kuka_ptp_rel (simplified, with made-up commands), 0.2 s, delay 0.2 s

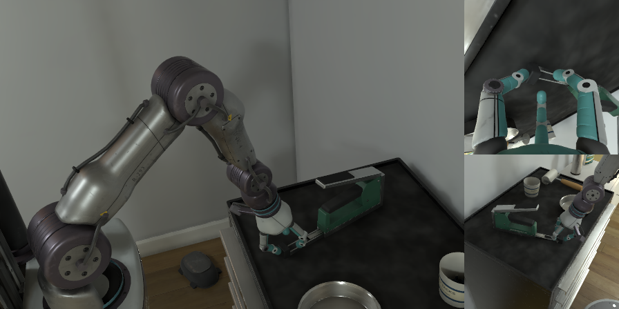R joints -19 48 116 -4 2, 446 133 35, 31 10 -95, 90 28 33, 40, tips 0 -28 123, 23 13 123, -23 13 123. Torso joints 795. Camera 214 -641 837, 15 81 -57, 96 -25 -11

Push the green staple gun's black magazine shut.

PTP_REL {A1 0.02, A2 2.15, A3 -4.89, A4 -0.14, A5 -0.07}
GRIP(38.7)
SET_thumb({thumb_x 0.0, thumb_y 1.2, thumb_z 0.2})
